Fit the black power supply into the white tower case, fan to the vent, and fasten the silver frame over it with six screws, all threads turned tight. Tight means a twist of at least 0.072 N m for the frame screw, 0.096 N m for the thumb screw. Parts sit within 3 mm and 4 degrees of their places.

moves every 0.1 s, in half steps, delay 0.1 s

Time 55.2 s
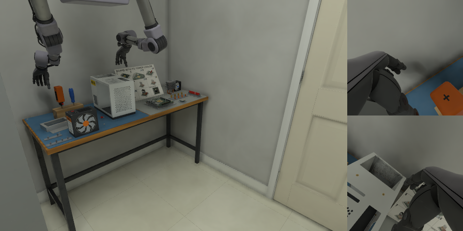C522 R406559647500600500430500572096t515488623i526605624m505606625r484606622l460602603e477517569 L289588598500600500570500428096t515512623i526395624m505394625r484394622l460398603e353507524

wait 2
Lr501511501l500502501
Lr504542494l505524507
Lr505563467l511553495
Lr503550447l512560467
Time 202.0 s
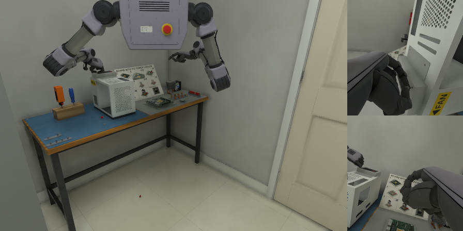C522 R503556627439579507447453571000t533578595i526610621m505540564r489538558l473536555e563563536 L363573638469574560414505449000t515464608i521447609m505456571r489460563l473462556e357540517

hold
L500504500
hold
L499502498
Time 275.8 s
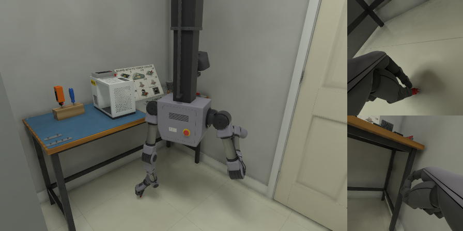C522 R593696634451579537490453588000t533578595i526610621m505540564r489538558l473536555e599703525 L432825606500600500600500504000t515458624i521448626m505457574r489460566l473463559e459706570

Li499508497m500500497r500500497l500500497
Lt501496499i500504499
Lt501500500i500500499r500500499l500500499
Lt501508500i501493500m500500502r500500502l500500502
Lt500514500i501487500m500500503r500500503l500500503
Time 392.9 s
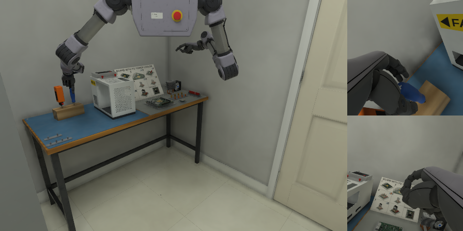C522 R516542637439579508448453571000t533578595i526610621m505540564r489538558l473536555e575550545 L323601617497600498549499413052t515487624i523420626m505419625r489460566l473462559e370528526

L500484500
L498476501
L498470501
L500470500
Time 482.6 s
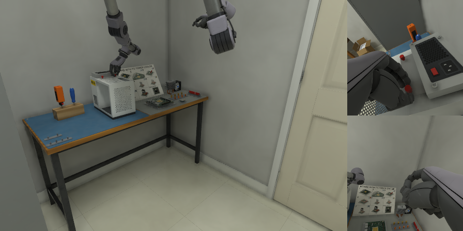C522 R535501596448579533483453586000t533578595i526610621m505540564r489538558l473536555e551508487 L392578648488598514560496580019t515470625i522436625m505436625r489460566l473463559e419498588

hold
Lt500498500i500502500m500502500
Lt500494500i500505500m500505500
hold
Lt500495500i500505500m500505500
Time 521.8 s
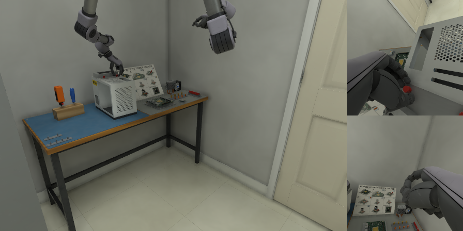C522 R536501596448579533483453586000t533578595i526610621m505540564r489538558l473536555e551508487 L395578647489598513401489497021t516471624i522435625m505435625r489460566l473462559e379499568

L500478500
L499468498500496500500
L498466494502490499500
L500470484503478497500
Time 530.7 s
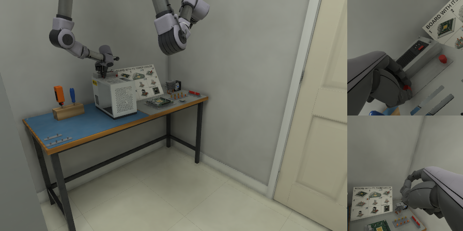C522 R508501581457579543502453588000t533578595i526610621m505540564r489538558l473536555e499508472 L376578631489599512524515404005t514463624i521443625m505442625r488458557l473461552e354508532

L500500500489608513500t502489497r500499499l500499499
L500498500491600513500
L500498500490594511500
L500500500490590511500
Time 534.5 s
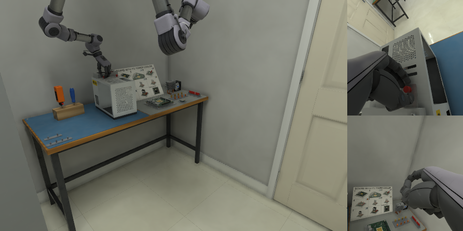C522 R508501581457579543502453588000t533578595i526610621m505540564r489538558l473536555e499508472 L376578631488598513403485520019t515471624i522436625m505436625r489460566l473462559e326494564

L501498498514388482500
L504498499514392484500
L504500499514396484500
L504500501513404486500
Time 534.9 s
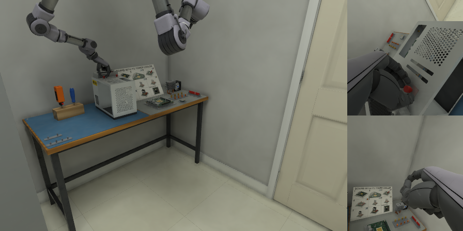C522 R508501581457579543502453588000t533578595i526610621m505540564r489538558l473536555e499508472 L376578631488599512416497445019t515471624i522436625m505436625r489460566l473462559e328497545

L504500499513406486500
L504500499513408488500
L504500499513408488500
L502500501513402488500
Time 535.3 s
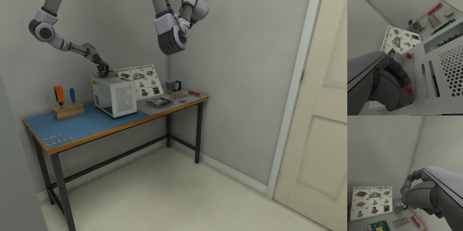C522 R508501581457579543502453588000t533578595i526610621m505540564r489538558l473536555e499508472 L376578631489599512476510403019t515471624i522436625m505436625r489460566l473462559e342503534

L503500503513392486500
L503500503513388486500
L501500504513386486500
L499500502513384486500m500498501
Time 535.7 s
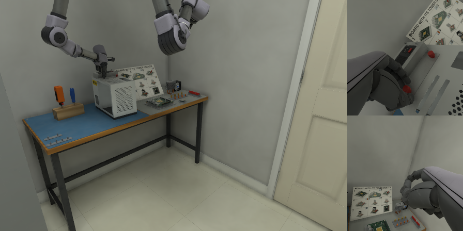C522 R508501581457579543502453588000t533578595i526610621m505540564r489538558l473536555e499508472 L377578631490599513552516416018t515471624i522436625m505438624r489460566l473462559e361510534

L499498502513382486500
L501498502513384486500m500498501
L501500502511386487500
L500500500509394487500
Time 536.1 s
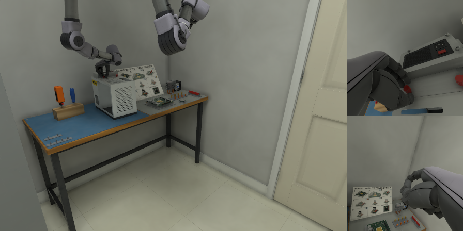C522 R508501581457579543502453588000t533578595i526610621m505540564r489538558l473536555e499508472 L376578632490598514595514472020t515471624i522436625m505436625r489460566l473462559e376514547

L498498501507404488500
L498498501504434493500
L500498500501470498500
hold
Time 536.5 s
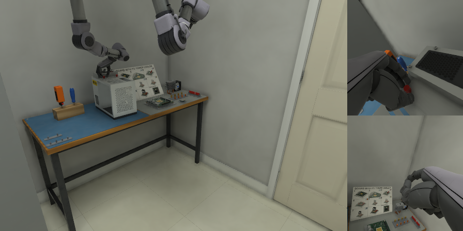C522 R508501581457579543502453588000t533578595i526610621m505540564r489538558l473536555e499508472 L376577632489598514595507529020t515471624i522436625m505436626r489460566l473462559e379514559

hold
Li500501500m500501500
Lt500496500i500504500m500504500
Lt500495500i499506500m500506500
Lt500495500i499506500m500506500
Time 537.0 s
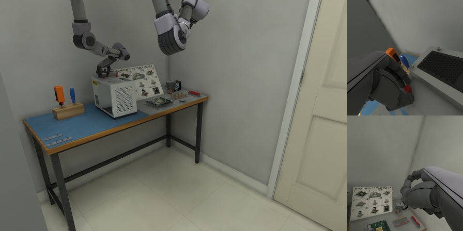C522 R508501581457579543502453588000t533578595i526610621m505540564r489538558l473536555e499508472 L376577632489598513595507530013t515468624i522439626m505439626r489460566l473462559e379514559

Lt500496500m500506500
Lt500496500i500501499m500506499
Lt500499500i500503499m500501499
Lt501495498i499506498m500502498r500500499
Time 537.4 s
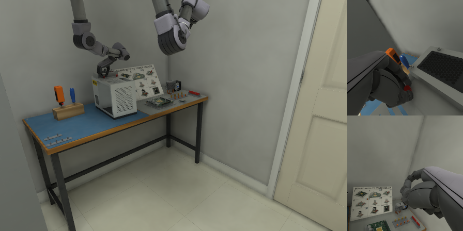C522 R508501581457579543502453588000t533578595i526610621m505540564r489538558l473536555e499508472 L376577632489598513595507530008t515465625i521441626m505443625r489460566l473462559e379514559

Lt501491497i499508498m500504498r500500497l500500497
L500502500499520502500
L502502499493550506500m500504498r500500497
L502500499490580511500r500500497l500500498
L502500499489600513500t501491497i499508497m500504498l500500498
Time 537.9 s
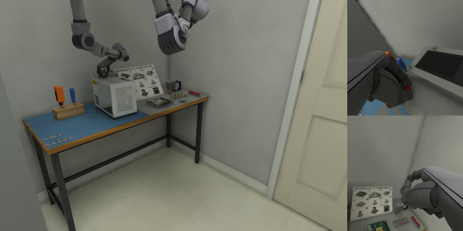C522 R508501581457579543502453588000t533578595i526610621m505540564r489538558l473536555e499508472 L376577632489599513599511499006t515464624i521442626m505444625r489460562l473462556e378514552

L502500499490612515500t501490496m500505498r500500497l500500498
L502500499490614515500t501489496i499509497l500499498
L502500499490616515500r500499497l500499498
L502500499488616516500l500499498
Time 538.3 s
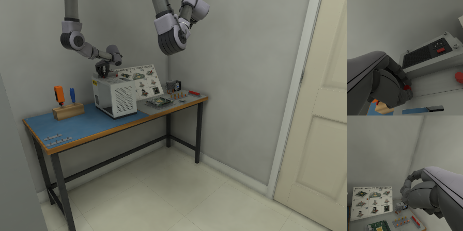C522 R508501581457579543502453588000t533578595i526610621m505540564r489538558l473536555e499508472 L376578631488599513567517428005t515463623i521442626m505444625r489460558l473461553e365512536

L502500499487616514500t501492498i499508498r500499498l500499498
L502500499487616514500t500493498i499507498m500504498r500499499
L502500499489612513500r500499499l500499499
L502500499490600511500r500499499
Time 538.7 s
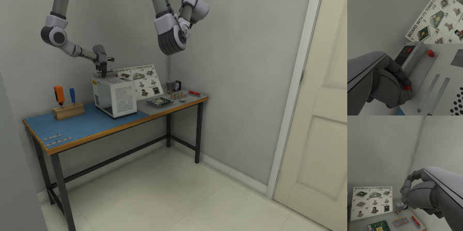C522 R508501581457579543502453588000t533578595i526610621m505540564r489538558l473536555e499508472 L376578631488598512500513401006t515464624i521443626m505444626r488458557l472460551e346505533

L502500499490592511500t501491497m500505497r500499499
L502500499490590511500t502489497i499507497m500506497
L500500500489590513500t502488496
L499500498489596513500t502490497i500505498m500505498
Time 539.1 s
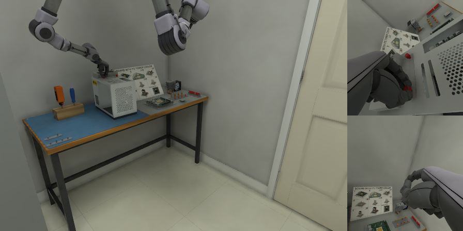C522 R508501581457579543502453588000t533578595i526610621m505540564r489538558l473536555e499508472 L376578631488598513432502427006t515465624i521444625m505444625r488457556l472460551e332499541

L501500498487600514500t501491497m500503498
L499500498487604514500t502489496m500504498
L499500498485610514500t501487496i500506498m500505498
L499500498483614515500m500504498
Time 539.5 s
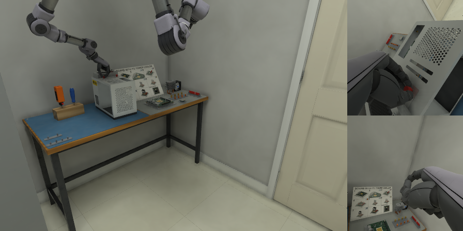C522 R508501581457579543502453588000t533578595i526610621m505540564r489538558l473536555e499508472 L376578631488598515402491481006t515465624i521444625m505445625r488457556l472460551e324493559

L500500500484618517500
L500500500484616517500
L500500500484614517500
L500498500486608516500
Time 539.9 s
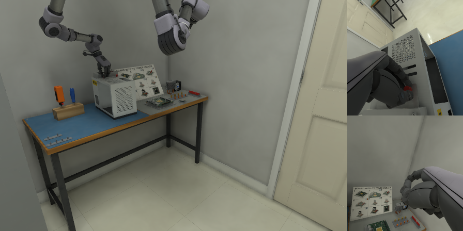C522 R508501581457579543502453588000t533578595i526610621m505540564r489538558l473536555e499508472 L376578631490598514428483567006t515465624i521443625m505445624r488457555l472460551e339500573

L502498499488598516500
L502498499489572513500
L502498499494536508500
L501498498497512505500
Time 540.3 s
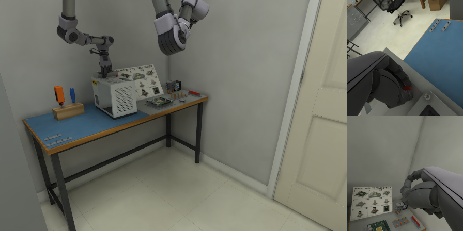C522 R508501581457579543502453588000t533578595i526610621m505540564r489538558l473536555e499508472 L376577632490599513471484594006t515465624i521443625m505445624r488457555l472460551e354506577

hold
Lt500488496m500502499
Lt500493498i500503499m500501500
Lt500499500i500501500m500501500
Lt500501500i500499500m500499500
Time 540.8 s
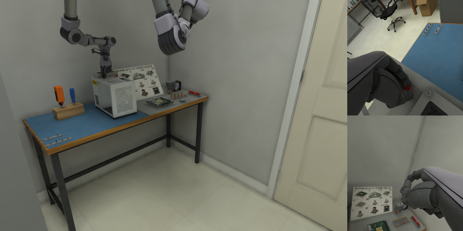C522 R508501581457579543502453588000t533578595i526610621m505540564r489538558l473536555e499508472 L376577631489599513473484595007t515466625i521443626m505445625r488457555l472460551e355506577

hold
L500500500t500500499i500499500m500498500
Lt500500499i500499500m500498500
Lt500504500i500496500m500495500
Lt500505500i501495500m500494500r500502504l500502504
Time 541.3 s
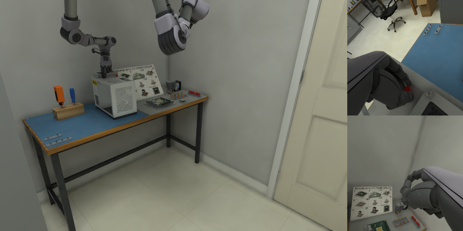C522 R508501581457579543502453588000t533578595i526610621m505540564r489538558l473536555e499508472 L376577631489599513473484595012t515469624i522440626m505442624r488457555l472460551e355506577

Lt500503500m500495501r500501505l501502505
Lt500499500m500497501r500500506l501502506
L500502500501484498500t500499500r500501506l500501505
L500502500505456495500t500499500m500499500
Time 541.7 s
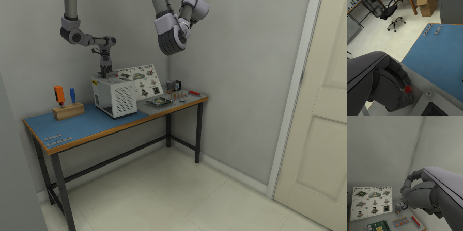C522 R508501581457579543502453588000t533578595i526610621m505540564r489538558l473536555e499508472 L376578631489599513469484594019t515471624i522436626m505437625r488459562l473463558e354506576

L498500499510426491500r500501503
L499500498513402486500
L499500496512390482500r500500501
L501500498512386482500
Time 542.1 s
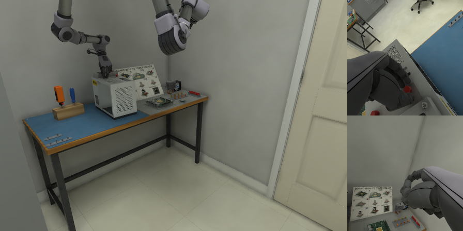C522 R508501581457579543502453588000t533578595i526610621m505540564r489538558l473536555e499508472 L376578631488598514425482564019t515470624i522436626m505436625r489460565l473463559e336499571

L501500498514384482500
L502500499514386482500
L501500498514386482500
L504498499514392484500
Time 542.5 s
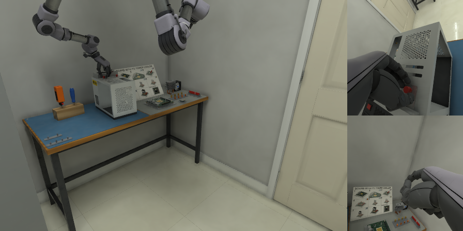C522 R508501581457579543502453588000t533578595i526610621m505540564r489538558l473536555e499508472 L376578631488599512401489488019t515470624i522436626m505436625r489460566l473463559e325493557

L503500497514396484500
L502500499515402486500
L502500499513406488500
L506498500513408488500
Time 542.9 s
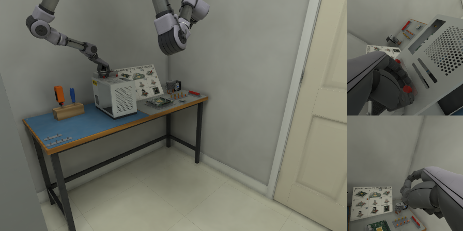C522 R508501581457579543502453588000t533578595i526610621m505540564r489538558l473536555e499508472 L376578631489599512435502424019t515470624i522436626m505436625r489460566l473463559e334500539

L504500501513408488500
L504500501513408488500
L502500501513398488500
L502500501513388486500
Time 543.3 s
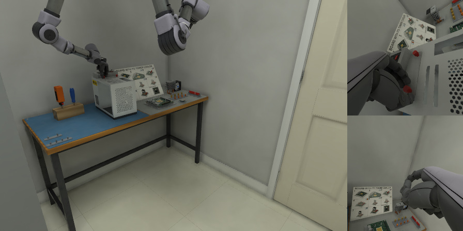C522 R508501581457579543502453588000t533578595i526610621m505540564r489538558l473536555e499508472 L376578631489599513505513401019t515470624i522436626m505436625r489460566l473463559e349506532

L501500502513384486500
L499500502513384486500
L499500502513386486500m500498501
L501498502513386486500
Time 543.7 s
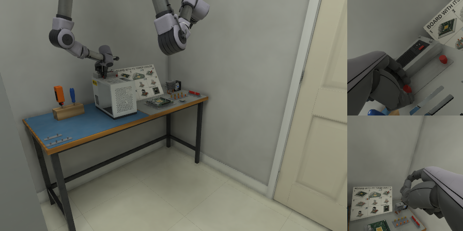C522 R508501581457579543502453588000t533578595i526610621m505540564r489538558l473536555e499508472 L376578631490599513569517430019t515470624i522436626m505437625r489460566l473463559e367512538

L501498502511384487500m500499500
L501500502511388487500
L501498502509400487500
L500498500506422490500
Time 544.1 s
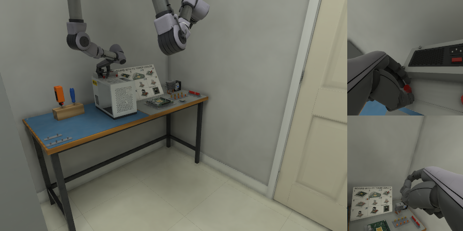C522 R508501581457579543502453588000t533578595i526610621m505540564r489538558l473536555e499508472 L376578632490598515599509511019t515470624i522436626m505436625r489460566l473463559e378514554

L500498500501456496500
hold
L499500498
hold
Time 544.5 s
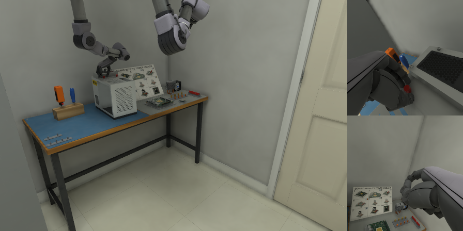C522 R508501581457579543502453588000t533578595i526610621m505540564r489538558l473536555e499508472 L376577632489598513595507530019t515470624i522436626m505436625r489460566l473463559e379514559

hold
Li500502500m500501500
Lt500496500i500505500m500504500
Lt500495500i499506500m500505500
Li499506500m500505500
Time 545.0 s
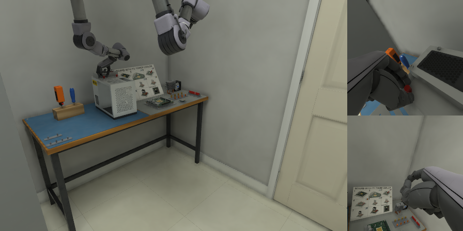C522 R508501581457579543502453588000t533578595i526610621m505540564r489538558l473536555e499508472 L376577632489599513595507530011t515467624i522440626m505440625r489460566l473463559e379514559

Lt500496500i500502499m500505500
Lt500496500m500505500
Lt500501500m500505500
Lt500498499i500503499m500501499
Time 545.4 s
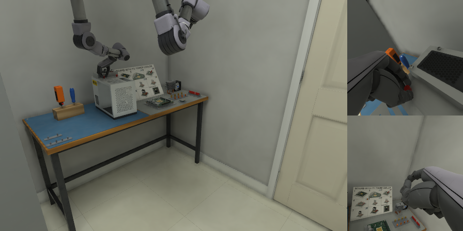C522 R508501581457579543502453588000t533578595i526610621m505540564r489538558l473536555e499508472 L376577632489599513595507530008t515466625i522441625m505444626r489460566l473463559e379514559

Lt501493498i499506499m500502498r500500499l500500499
Lt501490497i499507498m500503498r500500497l500500497
hold
L500500500499522502500r500500497l500500498
L502500499496554507500r500500497l500500498
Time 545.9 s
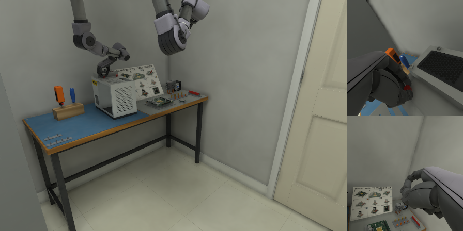C522 R508501581457579543502453588000t533578595i526610621m505540564r489538558l473536555e499508472 L376578632489599513598508519006t515464624i521442625m505444625r489460562l473463556e379514557

L502500499490584511500m500504498l500500498
L502500499489602513500t501491497i499507498r500500497l500500498
L502500499490612515500t501490497i499508498m500505498l500499498
L502500499490612515500t501489496i499509497r500499497l500499498
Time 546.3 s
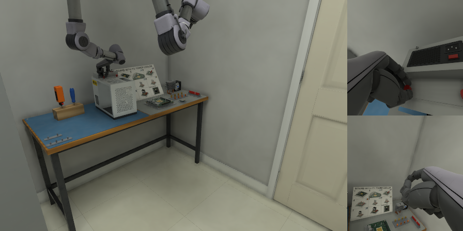C522 R508501581457579543502453588000t533578595i526610621m505540564r489538558l473536555e499508472 L376578631489599513584516449005t515463624i521441626m505444625r488459559l473462553e372513542

L502500499488616516500t501490497l500499498
L502500499487614514500t501491497r500499498
L502500499489616513500m500505497r500499499l500499499
L502500499489614513500t501490497m500506497r500499499
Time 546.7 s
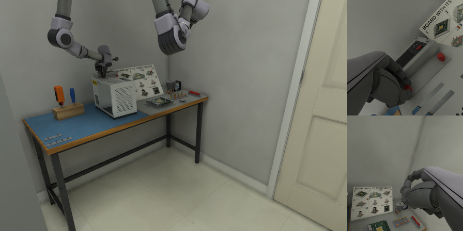C522 R508501581457579543502453588000t533578595i526610621m505540564r489538558l473536555e499508472 L376578631488598513518515403005t515463624i521442626m505444625r488458556l472461552e355508532

L504500499489606513500r500499499l500499499
L504500499489600511500l500499499
L504500499490592511500t502489497
L502500499490592511500
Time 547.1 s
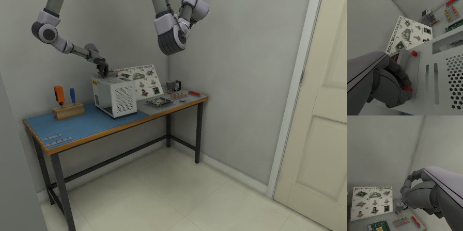C522 R508501581457579543502453588000t533578595i526610621m505540564r489538558l473536555e499508472 L376578631488598513457507410005t514464624i521443625m505444625r488457556l472460551e338502536

L502500499489592513500
L501500498489594513500i500506498m500505497
L501500498487600514500t502491497i500504499m500503498
L501500498487606514500
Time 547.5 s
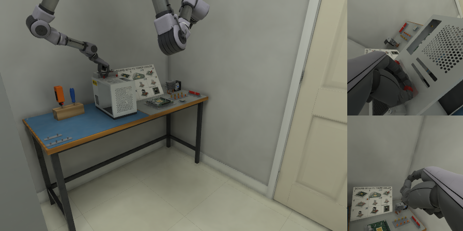C522 R508501581457579543502453588000t533578595i526610621m505540564r489538558l473536555e499508472 L376578631488598514406493466006t515465624i521443625m505445625r488457556l472460551e326495550

L501500498485610514500
L501500498485614514500t502489496i500505498
L501500498483616515500t502487496i500506498m500504498
L501500498483616515500
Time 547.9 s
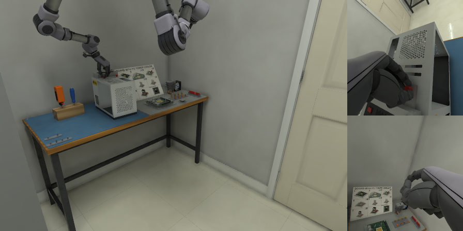C522 R508501581457579543502453588000t533578595i526610621m505540564r489538558l473536555e499508472 L376578631489598514412484544006t516465624i521443625m505445624r488457556l472460551e330496568

L499500498486614516500
L499500498488608516500m500503499
L499500498488594516500t501486495
L499500498491566513500
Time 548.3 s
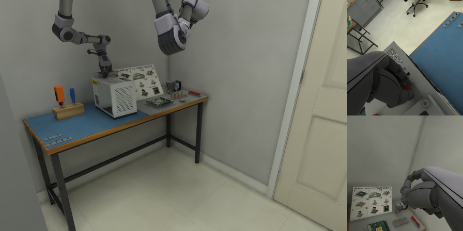C522 R508501581457579543502453588000t533578595i526610621m505540564r489538558l473536555e499508472 L376578632490599513465484592006t516465625i521443625m505446624r488457556l472460551e350505576

L499500498496532507500
Lt500487496
L499500498
hold
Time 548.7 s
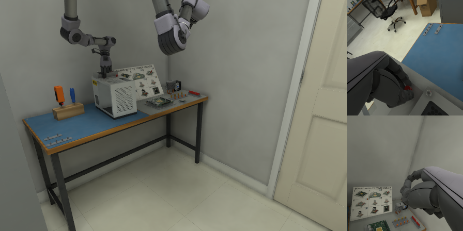C522 R508501581457579543502453588000t533578595i526610621m505540564r489538558l473536555e499508472 L376578632490599513473485595006t516465625i521443625m505446624r488457556l472460551e355506577

Lt500493498i500503499m500501500
Lt500500499i500500501m500501500
Lt500501500i500499500m500499500
hold
Lt501500500i500499499m500498500
Lt501500500i500498500m500498500
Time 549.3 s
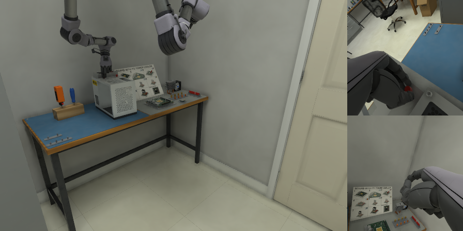C522 R508501581457579543502453588000t533578595i526610621m505540564r489538558l473536555e499508472 L376577631489599513472484595010t516468625i521441625m505444624r488457556l472460551e355506576

Lt500504500i500495500m500494500r500500501
Lt499505499m500492500r500502505l500501504
Lt499503500m500494501r500503506l501503505
Lt499500500r500502507l501502506
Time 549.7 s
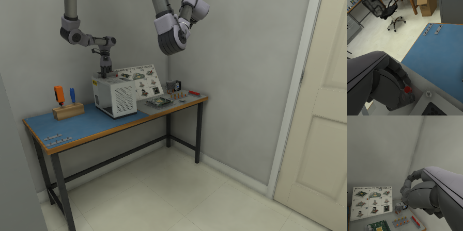C522 R508501581457579543502453588000t533578595i526610621m505540564r489538558l473536555e499508472 L376578631489598513472484595020t516472624i522437625m505437625r489460561l473462555e355506576

L500500500501484498500i500499500r500501505l500501505
L500502500505452495500r500500504
L498502499510422489500l500500502
L499500498512400484500
